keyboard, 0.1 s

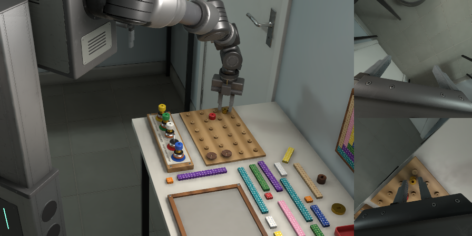R 211 975 1493, -1 100 0, 97 1 -24, 27. L -201 840 1739, 0 100 0, -88 0 48, 110. Camera 1010, 2 57 82, 100 -3 0

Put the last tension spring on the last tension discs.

R> f2
